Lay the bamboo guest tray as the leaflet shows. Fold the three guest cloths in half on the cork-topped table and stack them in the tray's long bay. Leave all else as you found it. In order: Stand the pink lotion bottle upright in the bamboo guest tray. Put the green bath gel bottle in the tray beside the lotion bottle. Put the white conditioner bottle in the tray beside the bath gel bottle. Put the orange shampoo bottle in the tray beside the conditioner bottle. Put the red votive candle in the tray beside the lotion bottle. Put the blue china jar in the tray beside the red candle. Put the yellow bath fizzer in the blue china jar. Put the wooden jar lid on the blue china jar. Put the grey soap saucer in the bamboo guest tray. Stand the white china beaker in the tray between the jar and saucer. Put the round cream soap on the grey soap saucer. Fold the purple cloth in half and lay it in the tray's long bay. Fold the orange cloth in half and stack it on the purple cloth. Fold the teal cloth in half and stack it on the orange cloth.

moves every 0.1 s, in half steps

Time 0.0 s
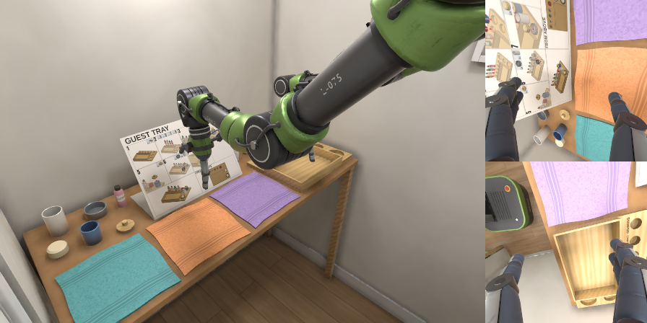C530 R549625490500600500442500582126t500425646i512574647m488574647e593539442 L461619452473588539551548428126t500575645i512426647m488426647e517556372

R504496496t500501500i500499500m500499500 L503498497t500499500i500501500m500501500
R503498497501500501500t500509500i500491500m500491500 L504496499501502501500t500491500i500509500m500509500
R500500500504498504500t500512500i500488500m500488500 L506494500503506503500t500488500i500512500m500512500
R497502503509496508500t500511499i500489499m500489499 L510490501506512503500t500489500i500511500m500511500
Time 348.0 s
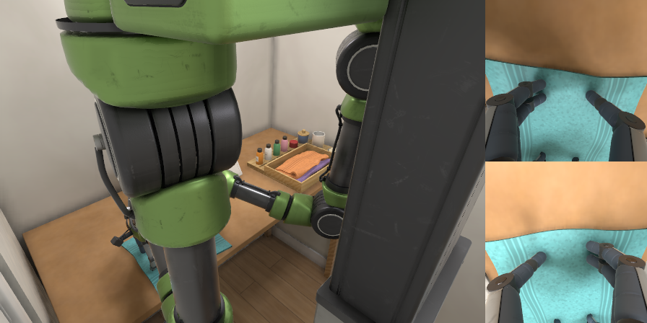C530 R463664432501600499569499428059t500461646i512538647m488538647e557623397 L430664400501600499431501572060t500539645i512462647m488462647e484623315

R504508499499498498500
Rt500505500i500495500m500495500 Lt500499500i500505500m500505500
R503506500t500505500i500495500m500495500 Lm500505500
Rt500501500 Li500505500
Ri500499500m500495500 Li500505500m500501500
R503508500m500495500
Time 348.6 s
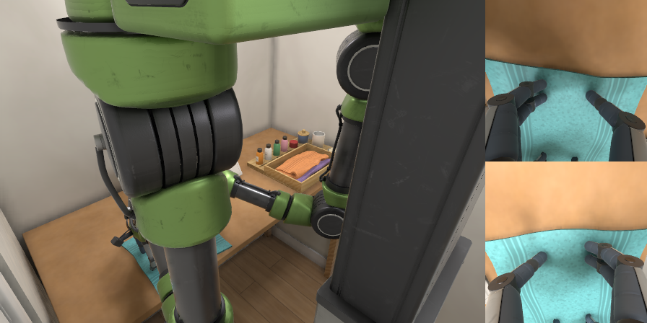C530 R463664432501600499569498428056t500462646i512536647m488536647e557623397 L431664400501600499431501572059t500539645i512463647m488463647e485623314

Lt500499500i500505500
Rt500506499i500495499 Li500501500
Rt500517497i500487498m500487498 Lt500489499i500509499m500508499
R503506500t500527493i500480496m500479496 Lt500479495i500517497m500517497
Rt500527491i500478495m500476494 Lt500471492i500523495m500523495
R501506502t500520493i500480495m500477494 L500504500t500475492i500523495m500522495
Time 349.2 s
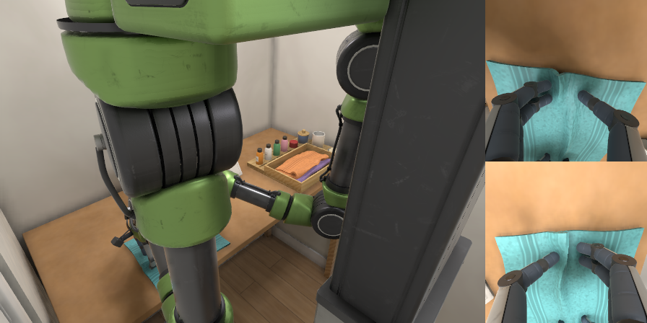C530 R464665432502600498569498428018t500486640i512520644m488522644e557623397 L431664400501600499431501572029t500521642i512473645m488476645e485623314

Rt500513496i500484496m500482496 Lt500482494i500520495m500518495
Rt500509498i500487497m500487497 L500502500t500488497i500516496m500514497
R502504499t500510497 L502504499t500491498i500512497m500511497
Rt500511496i500487497m500488497 L502506499t500491497i500512497m500511497
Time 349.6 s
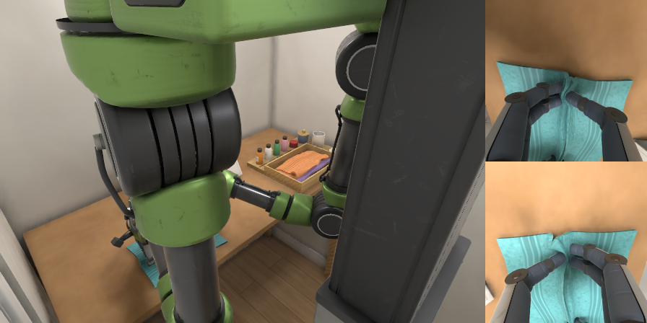C530 R463665432502600499569498428003t500492639i512512643m488511643e557623397 L430665401501600499431501572002t500508638i512488643m488489643e485623314

Rm500488496 L502508499t500490496i500512496m500512496
R500506500t500512495i500487496m500487496 Lt500489496i500513496m500512496
R500508500t500513494i500486495m500487495 Lm500512496
Rt500514494 L500506500t500488495m500513495
Rm500486495 Lt500487495i500514495
R500506500 Lm500514495
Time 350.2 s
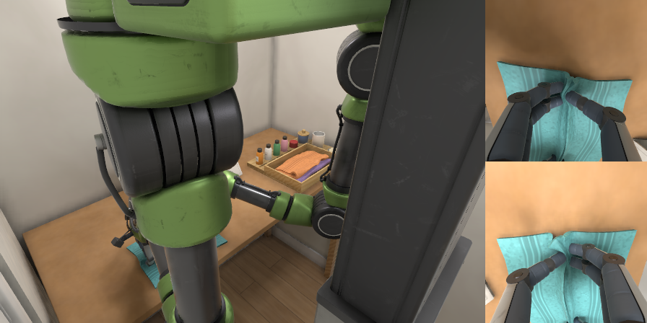C530 R464665432501600499569498428002t500492640i512511644m488511644e557623397 L430665401501600500431501572001t500507640i512489644m488489644e485623314

Ri500485495
Rt500514493m500486494 Lt500487494i500515494m500515494
L502508499t500486494i500516494
Rt500515493i500485494
Lt500486493
Rm500485494 Li500516493m500516493
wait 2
R500502500i500484494 L502502499t500485493
R500496500 L501496502
R501486502 L501488502
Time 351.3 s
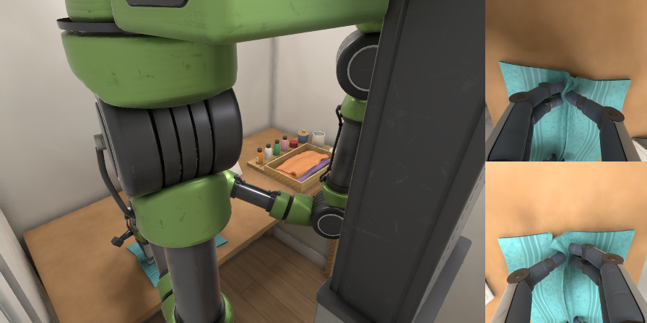C530 R464664432502600499569498428002t500492641i512511645m488510645e557623397 L430664401501600499431501572000t500507641i512489645m488490645e485623315

R500476503t500516492 L502478503i500516493
R500466503501502502500i500484493m500485493 L502466503t500485492m500516493
R502460503 L504458505i500516493
R504456505 L504456505
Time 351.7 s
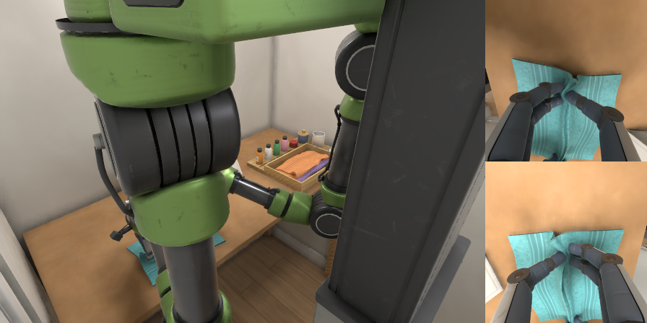C530 R463659432501600499569499428001t500491641i512511645m488510645e556623398 L431659401501600499431501572000t500507641i512490645m488490645e484623316

R503456508 L504456509t500484492i500516493m500516493
R501456512 L504456512
R504458515 L505458516
R504460519 L504460519i500517492m500517492
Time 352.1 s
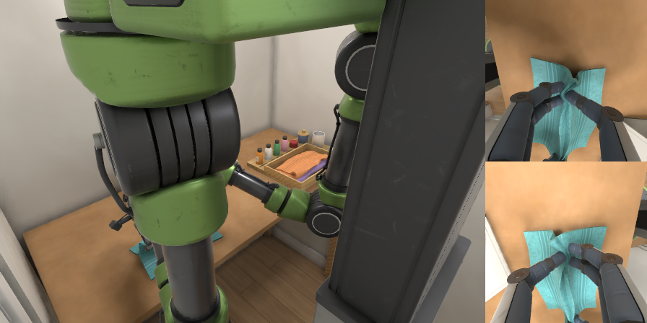C530 R464652434501600499569499428001t500491641i512511645m488510645e554623398 L431652404501600499431501572000t500507641i512490645m488490645e482623318

R506460521 L505460524
R504462525501500502500 L506462525
R505464526 L506464528
R506466531 L506466531
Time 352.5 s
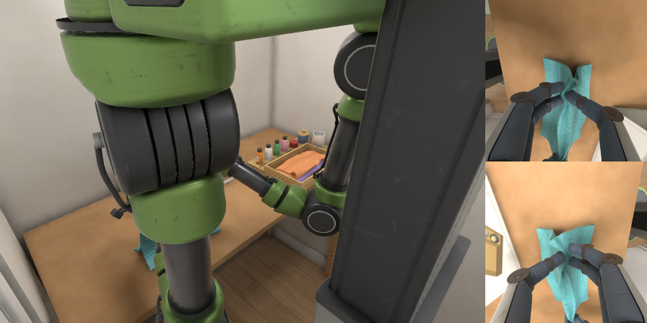C530 R464646439500600500569500428001t500491641i512511645m488510645e552622399 L432646408501600499431501572000t500507641i512490645m488491645e480623323

R507468532 L507468532
R505470534502502499500 L508470534
R505470534 L507472532
R505470534 L506470535
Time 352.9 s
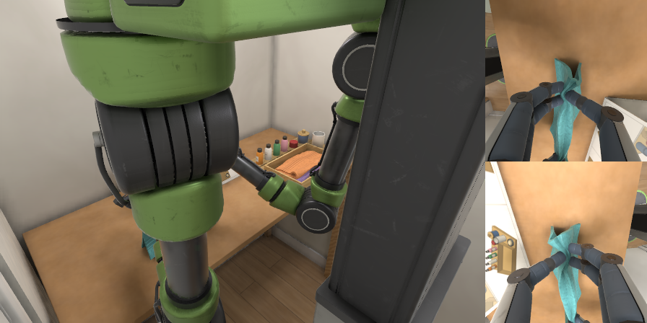C530 R465641444501600500568499427001t500491641i512511645m488510645e549622401 L433641414501600499431501572000t500507641i512490645m488491645e477622329

R506470535 L506470535
R505470534 L507470532
R507472532 L507472532
R506476528 L506474528
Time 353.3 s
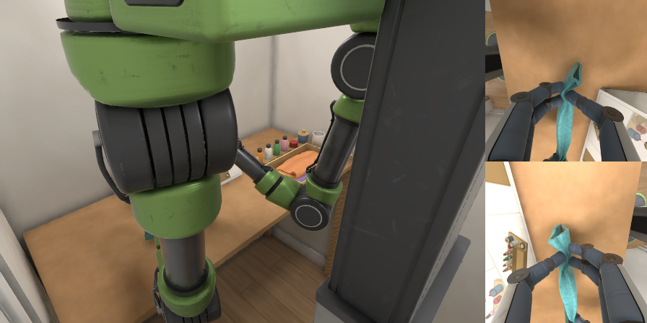C530 R466637450501600500568499427001t500491641i512511645m488510645e546621403 L433637419501600499431501572000t500507641i512490645m488491645e475621336

R505478526501502502500 L505476526
R504480522 L504482519
R505484516 L505486516503500500500
L503490510
